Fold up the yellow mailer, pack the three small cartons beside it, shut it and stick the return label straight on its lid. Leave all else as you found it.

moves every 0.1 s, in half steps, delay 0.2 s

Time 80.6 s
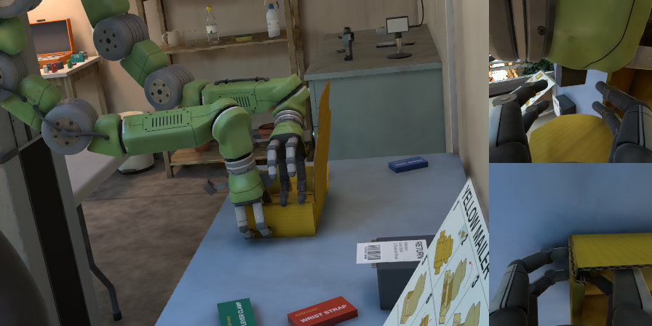C518 R489646584514599502519495598004t519493629i518513629m482513629r482492630e404575583 L505618575487553416515584551071t519544645i518457646m482457645r482544645e445578662

Rt500513491i500478485m500478485r500523482 L497516502t500502500
Rt500509494i500483490m500483490r500518487 L497522502
Rt500506496i500489494m500488494r500513491 L495526503t500502500
Rt500504497i500492495m500492495r500510493 L495530503
Rt500502498i500494497m500494497r500508494 L495532503r500515500
Rt500502499i500496498m500496498r500507496 Lt500507501r500518500
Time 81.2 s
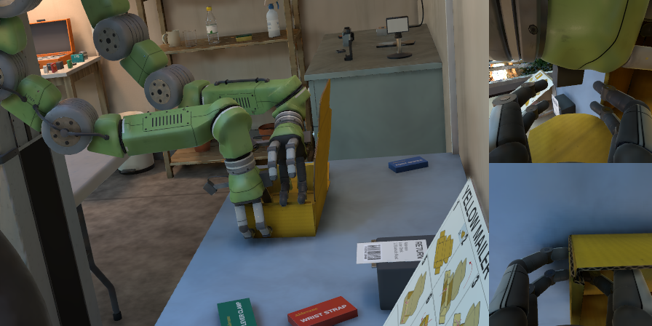C518 R489646585515599502519495598004t519493629i518513630m482512630r482492630e404575583 L505618575488553416515584551067t519540645i518457646m482457645r482540645e445578662

Rt500501499i500497498m500497498r500506496 Lt500510501r500520500
Rr500505496 Lt500511501r500522500
Rt500501500i500497499m500498499r500505497 Lt499512501r500523500
Ri500498499r500504497 Lt499513501r500524499
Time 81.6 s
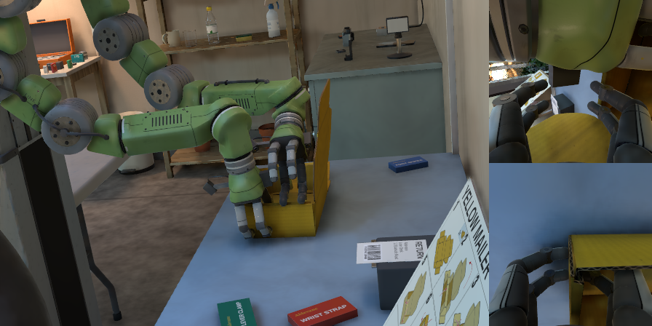C518 R489646585515599502519495598006t519492629i518514630m482513630r482491630e404575583 L505619575488553416515584552064t519537645i518457646m482457645r482537645e445578662

Rt499500500m500498499 Lt499514501r500525499
Lt500514500r500526499
Rt500500499m500498499 Lt500514500r500527499
Lt500515500r500527498
